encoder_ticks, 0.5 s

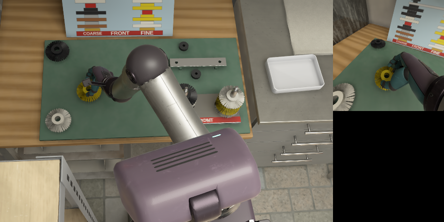R joints -30 62 0 99 -3 -26 46, 547 325 60, 1 50 -87, 100 -4 -1, 33, tips 16 14 124, 15 80 126, 6 43 74, -10 40 66, -21 39 60. Torso joints 846. Base. Camera -134 249 1411, 37 -13 -92, -15 -99 8
1703,2754,2043,3169,2016,1747,2568,33,16,14,124,15,80,126,6,43,74,-10,40,66,-21,39,60,846,0,0,2048

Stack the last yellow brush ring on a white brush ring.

1707,2801,2045,3147,2012,1715,2563,32,15,14,124,15,80,125,6,44,73,-10,40,65,-21,39,60,846,0,0,2048
